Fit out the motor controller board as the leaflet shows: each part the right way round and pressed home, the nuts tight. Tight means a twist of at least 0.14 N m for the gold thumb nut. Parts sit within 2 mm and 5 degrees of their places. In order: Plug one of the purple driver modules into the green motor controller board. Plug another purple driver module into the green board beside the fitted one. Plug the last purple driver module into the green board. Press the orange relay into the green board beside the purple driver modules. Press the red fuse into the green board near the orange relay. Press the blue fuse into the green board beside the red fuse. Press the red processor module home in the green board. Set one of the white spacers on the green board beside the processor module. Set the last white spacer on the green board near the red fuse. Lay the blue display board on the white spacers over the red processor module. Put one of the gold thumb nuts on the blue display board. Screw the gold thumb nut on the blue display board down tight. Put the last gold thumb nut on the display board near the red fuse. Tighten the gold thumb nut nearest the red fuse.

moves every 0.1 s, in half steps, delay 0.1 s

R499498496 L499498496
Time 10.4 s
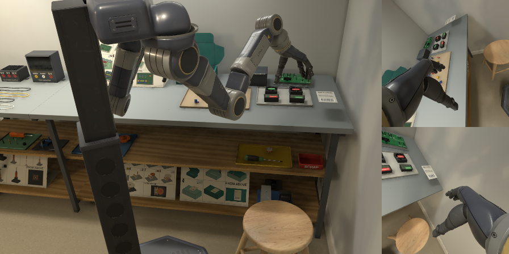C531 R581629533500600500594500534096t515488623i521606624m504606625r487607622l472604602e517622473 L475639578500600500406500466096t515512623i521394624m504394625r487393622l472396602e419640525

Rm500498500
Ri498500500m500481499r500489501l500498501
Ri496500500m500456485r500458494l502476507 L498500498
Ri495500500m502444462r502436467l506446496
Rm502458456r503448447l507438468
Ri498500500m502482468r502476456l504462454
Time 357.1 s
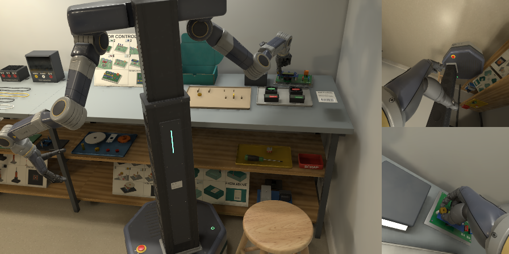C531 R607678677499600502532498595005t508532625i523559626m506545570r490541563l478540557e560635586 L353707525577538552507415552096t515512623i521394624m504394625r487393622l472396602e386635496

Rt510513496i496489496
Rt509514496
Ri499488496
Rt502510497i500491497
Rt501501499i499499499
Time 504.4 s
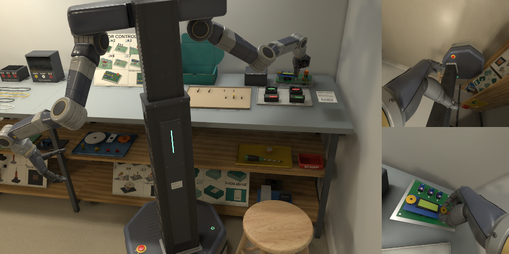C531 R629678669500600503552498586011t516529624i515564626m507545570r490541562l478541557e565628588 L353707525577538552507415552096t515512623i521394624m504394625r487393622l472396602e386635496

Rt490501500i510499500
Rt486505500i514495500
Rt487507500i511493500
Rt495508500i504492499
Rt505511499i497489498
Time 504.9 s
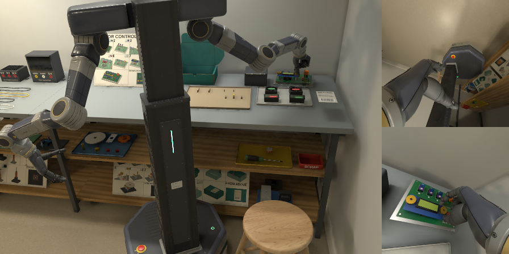C531 R629678669500600503552497586007t501532624i530562626m507545570r490541562l478541557e565628588 L353707525577538552507415552096t515512623i521394624m504394625r487393622l472396602e386635496

Rt510513498i492486496
Rt511508499i493488496
Rt510507499
Rt511507498i496491496
Rt511507498i495491496
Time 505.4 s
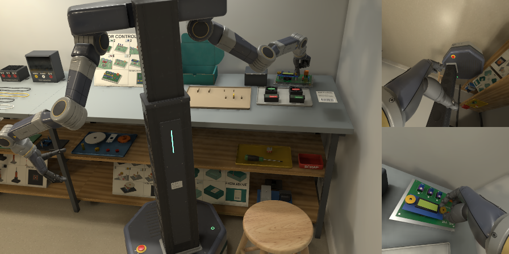C531 R629678669500600503552497586000t504536624i526557626m507545570r490541562l478541557e565628588 L353707525577538552507415552096t515512623i521394624m504394625r487393622l472396602e386635496

Rt512508497i494491496
Rt512509497i494491496
Rt513510497i495490496
Rt512512496i496489496
hold
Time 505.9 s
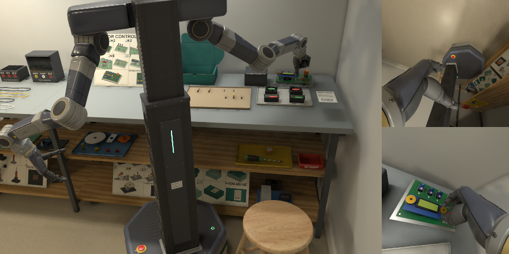C531 R629678669500600503552498586006t510532624i519561626m507545570r490541562l478541557e565628588 L353707525577538552507415552096t515512623i521394624m504394625r487393622l472396602e386635496

Rt505499500i497501500
Rt503497500i499503500
Rt502495500i499505500
Rt498497499i502503499
Rt492499500i508501500
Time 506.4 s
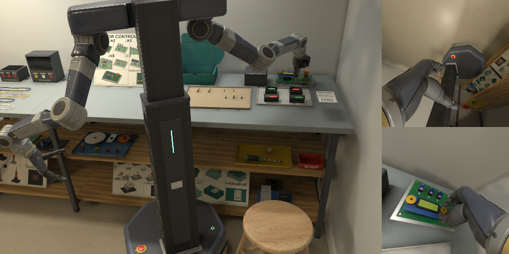C531 R629678669500600503552498586013t516528624i515565626m507545570r490541562l478541557e565628588 L353707525577538552507415552096t515512623i521394624m504394625r487393622l472396602e386635496

Rt487504500i513497500
Rt486507500i513494500
Rt492508500i507492500
Rt501510499i499490498
Rt509512499i494487497
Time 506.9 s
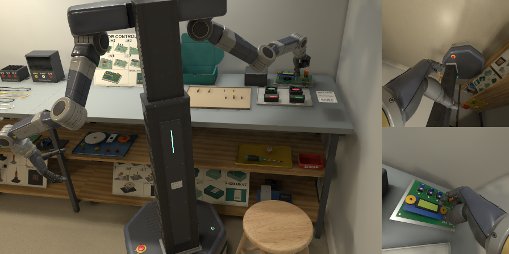C531 R629678669501600503552497586005t501534624i531561626m507545570r490541562l478541557e565628588 L353707525577538552507415552096t515512623i521394624m504394625r487393622l472396602e386635496

Rt510512498i492485495
Rt511507499i495491497
hold
Rt511507498i495491496
Rt511508498i494491496
Rt512508497i494491496
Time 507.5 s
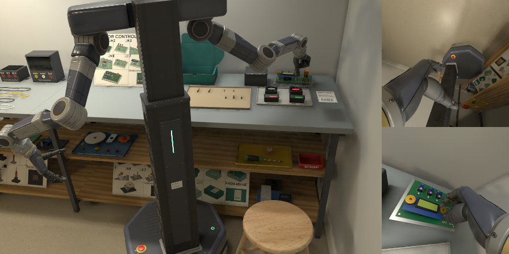C531 R629678669500600503552497586001t505536624i526557626m507545570r490541562l478541557e565628588 L353707525577538552507415552096t515512623i521394624m504394625r487393622l472396602e386635496

Rt513510497i495490496
Rt513511496i496489496
Ri497488496
hold
Rt503498500i498502500
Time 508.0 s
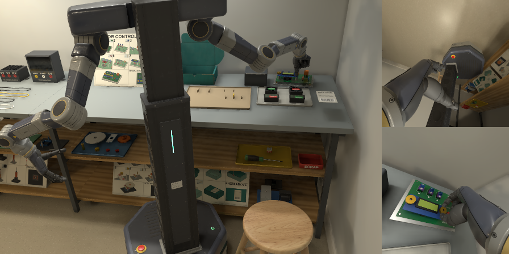C531 R629678669500600503552498586007t513531624i517561626m507545570r490541562l478541557e565628588 L353707525577538552507415552096t515512623i521394624m504394625r487393622l472396602e386635496

Rt502496500i499505500
Rt500496500
Rt494498499i505503499
Rt488502500i511498500
Rt486506500i514494500
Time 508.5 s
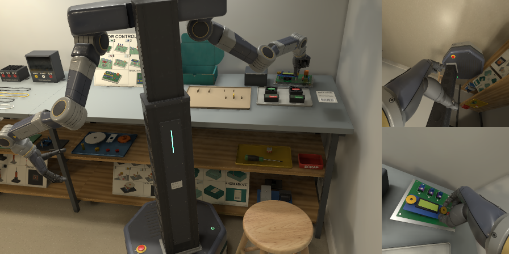C531 R629678669500600503552498586013t515527624i516566626m507545570r490541562l478541557e565628588 L353707525577538552507415552096t515512623i521394624m504394625r487393622l472396602e386635496

Rt490507500i510493500
Rt498509500i503492499
Rt506511499i496489497
Rt510512498i492485496
Rt511508499i493488497
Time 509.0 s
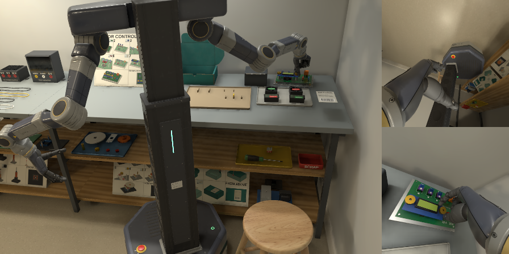C531 R629678670500600503552497585002t503536624i530560626m507545570r490541562l478541557e565628588 L353707525577538552507415552096t515512623i521394624m504394625r487393622l472396602e386635496

Ri495491497
Rt510507498i495491496
Rt511507498i495491496
Rt512508497i494491496
Rt513509497
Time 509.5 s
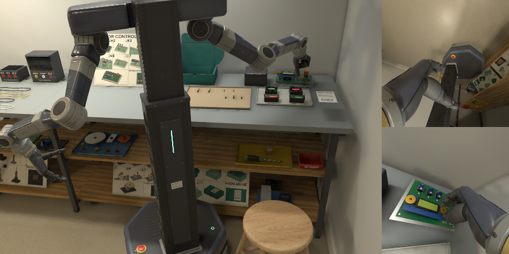C531 R629678669500600503552497586002t505535624i525558626m507545570r490541562l478541557e565628588 L353707525577538552507415552096t515512623i521394624m504394625r487393622l472396602e386635496

Rt513511496i495490495
Ri496489496
Rt510513496
Rt505499500i498501500
Rt503496500i499504500
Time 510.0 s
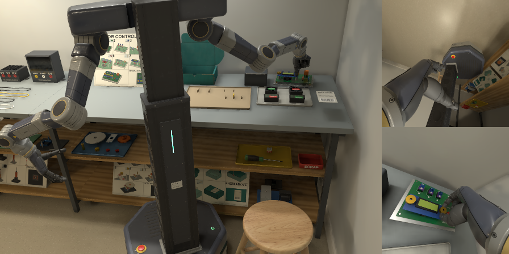C531 R629678669500600503552498586007t514531624i516562626m507545570r490541562l478541557e565628588 L353707525577538552507415552096t515512623i521394624m504394625r487393622l472396602e386635496

Rt501495500i499504500
Rt497497500i503503500
Rt490500500i509500500
Rt486505500i513496500
Rt486507500i512493500
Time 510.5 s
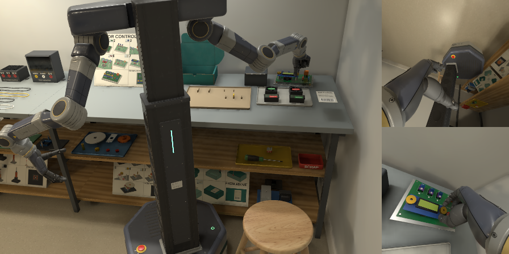C531 R629678669500600503552498586014t513527624i519566626m507545570r490541562l478541557e565628588 L353707525577538552507415552096t515512623i521394624m504394625r487393622l472396602e386635496

Rt494508499i506492499
Rt502510499i498490498
Rt509512498i493486496
Rt512508499
Ri495491497
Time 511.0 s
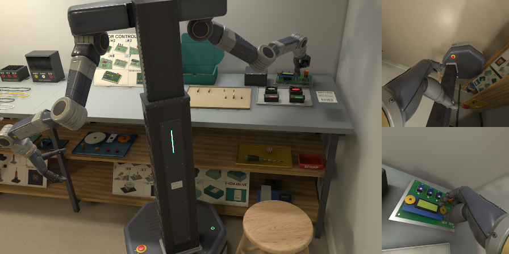C531 R630678669500600503552497585000t503536624i528557625m507545570r490541562l478541557e565628588 L353707525577538552507415552096t515512623i521394624m504394625r487393622l472396602e386635496

hold
Rt510507498i494491496
Rt511508498i494491496
Rt512509497i494491496
Rt513510497i495490496
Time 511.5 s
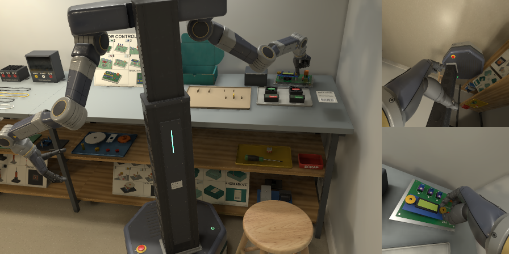C531 R629678669500600503552497586003t506534624i524559626m507545570r490541562l478541557e565628588 L353707525577538552507415552096t515512623i521394624m504394625r487393622l472396602e386635496

Rt512511496i495489496
Rt511512496
Rt506500500i497501500
Rt503498500i499503500
Rt502496499i500505499
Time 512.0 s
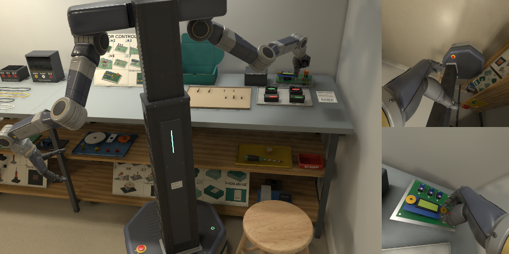C531 R629678669500600503552498586008t515531625i515562626m507545570r490541562l478541557e565628588 L353707525577538552507415552096t515512623i521394624m504394625r487393622l472396602e386635496

Rt499496499i502503499
Rt493498500i507501500
Rt487503500i511497500
Rt486507500i513494500
Rt491508500i509493500
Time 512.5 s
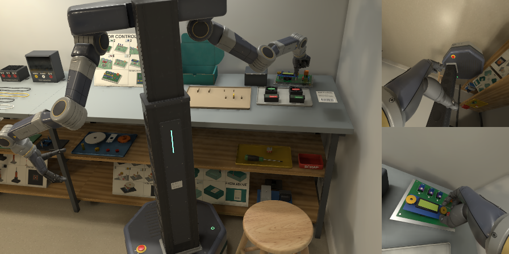C531 R629678669500600503552498586013t510527624i522565626m507545570r490541562l478541557e565628588 L353707525577538552507415552096t515512623i521394624m504394625r487393622l472396602e386635496

Rt499509500i501492499
Rt507511499i495488497
Rt510512498i492485496
Rt511508499i494489497
hold
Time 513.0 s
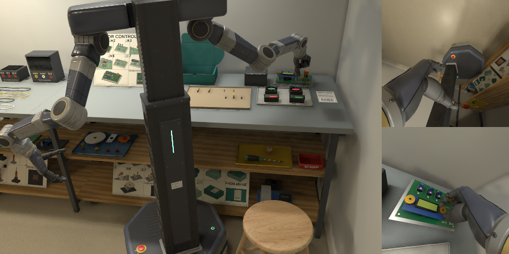C531 R630678669500600503552497585000t504537624i528557625m507545570r490541562l478541557e565628588 L353707525577538552507415552096t515512623i521394624m504394625r487393622l472396602e386635496

Rt511507498i495491496
Rt511507498i494491496
Rt512508497
Rt512509497i494491496
Rt512511496
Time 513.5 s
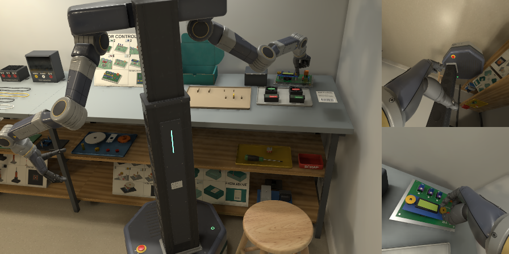C531 R629678669500600503552497586003t506534624i523559626m507545570r490541562l478541557e565628588 L353707525577538552507415552096t515512623i521394624m504394625r487393622l472396602e386635496

Rt512512496i496489495
Ri498488496
Rt505499500i497502500
Rt503496500i499505500
Rt501495500
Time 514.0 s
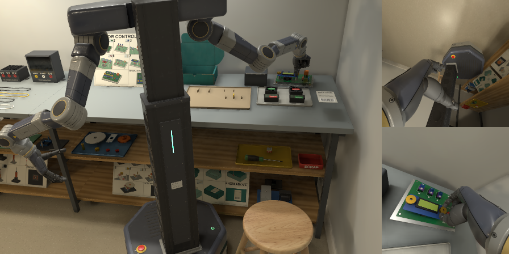C531 R629678669500600503552498586008t515531624i516562626m507545570r490541562l478541557e565628588 L353707525577538552507415552096t515512623i521394624m504394625r487393622l472396602e386635496

Rt496497500i504503500
Rt489501500i510499500
Rt485505500i513495500
Rt487507500i511493500
Rt496509499i504492499
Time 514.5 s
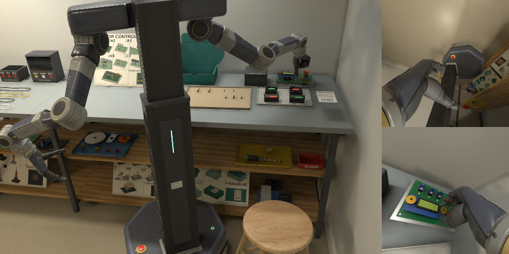C531 R629678669500600503552498586011t507528625i525564626m507545570r490541562l478541557e565628588 L353707525577538552507415552096t515512623i521394624m504394625r487393622l472396602e386635496

Rt505511499i497489498
Rt510513498i493486496
Rt511508499
Rt510507499i495491497
Rt510507498
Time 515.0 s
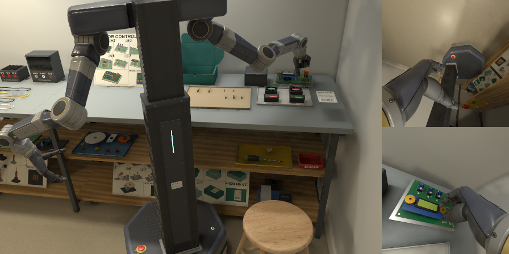C531 R629678669500600503552497585000t504537624i527557626m507545570r490541562l478541557e565628588 L353707525577538552507415552096t515512623i521394624m504394625r487393622l472396602e386635496

Rt511507498i494491496
Rt512508497
Rt513508497i494491495
Rt513510497i495490496
Ri495489496
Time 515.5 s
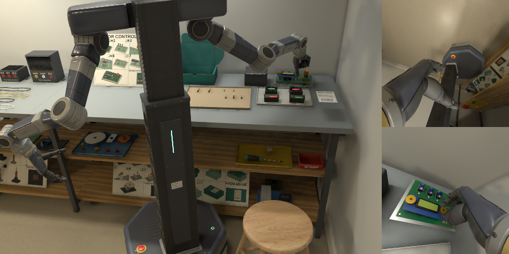C531 R629679669500600503552498586005t508533624i522560625m507545570r490541562l478541557e565628588 L353707525577538552507415552096t515512623i521394624m504394625r487393622l472396602e386635496

Rt511512496
Rt506499500i497501500
Rt504497500i498503500
Rt503495500i499505500
Rt499497500i502504500
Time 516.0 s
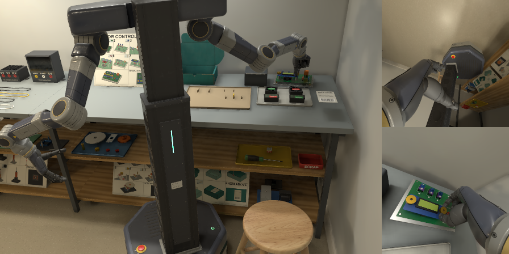C531 R629679669500600503552498586010t516529624i515563626m507545570r490541562l478541557e565628588 L353707525577538552507415552096t515512623i521394624m504394625r487393622l472396602e386635496

Rt492499500i508501500
Rt487504500i513497500
Rt486507500i513493500
Rt492508499i507492499
Rt501510499i499490498
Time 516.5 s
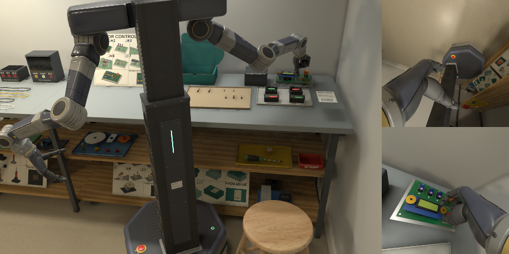C531 R629678669500600503552498586007t502531625i530562626m507545570r490541562l478541557e565628588 L353707525577538552507415552096t515512623i521394624m504394625r487393622l472396602e386635496

Rt508512498i493487496
Rt510512498i492485495
Rt511507499i495490497
Ri495492497
Rt511506499
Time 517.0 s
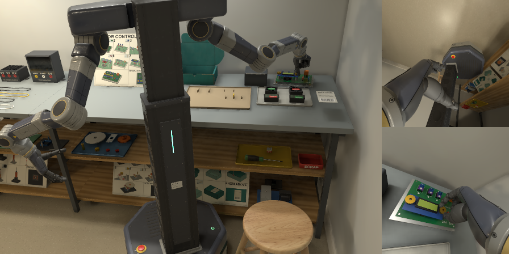C531 R629678669501600503552497586000t504537624i527557625m507545570r490541562l478541557e565628588 L353707525577538552507415552096t515512623i521394624m504394625r487393622l472396602e386635496

Rt511507498i494491496
Rt513508497i495491496
Rt513509497i494490496
Rt514510497
Ri496489496
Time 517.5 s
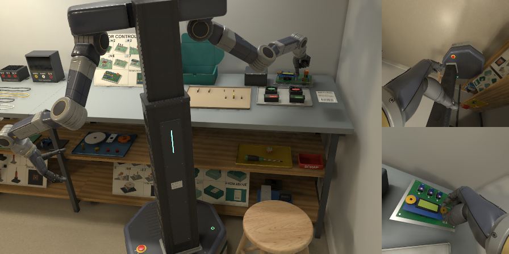C531 R629678670500600503551497586004t507533624i520560626m507545570r490541562l478541557e565628588 L353707525577538552507415552096t515512623i521394624m504394625r487393622l472396602e386635496

Rt512512496
Rt508498500i498503500
Rt507495500i499505500
Rt504496500i500505500
Rt496498500i505502500
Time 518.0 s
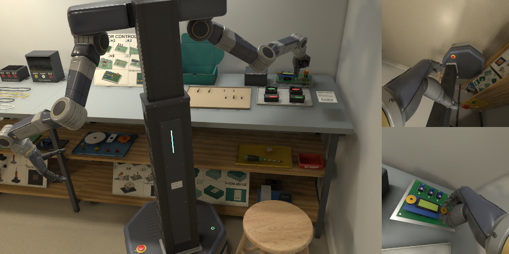C531 R629678669500600503551498586012t516528624i516564626m507545570r490541562l478541557e565628588 L353707525577538552507415552096t515512623i521394624m504394625r487393622l472396602e386635496

Rt489502500i511498500
Rt485506500i513494500
Rt490508500i510493500
Rt497509500i502492499
Rt506511499i496489497
